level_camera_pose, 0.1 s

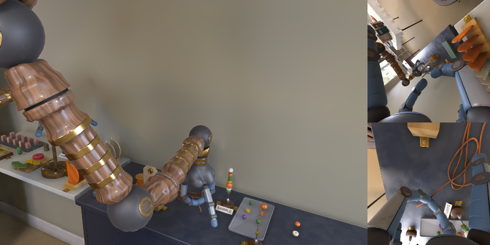R 75 691 970, 1 100 0, 92 -1 40, 0, tips 0 -6 165, 134 0 168, 0 8 165, -134 0 166. L -450 480 1150, 63 62 -46, -62 77 19, 18, tips 0 19 163, 146 0 157, 0 -19 163, -146 0 158. Base. Camera 746, 1 35 94, 100 -3 0
R519673493501600500592499540000t500500500i500500500m500500500r500500500 L387620538563562454438577519018t500500500i500500500m500500500r500500500 B500500500

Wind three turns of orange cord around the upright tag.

R516660493500600500581500559000t500508494i492500505m500489492r508500505 L387620538563562454438576519018r499500500
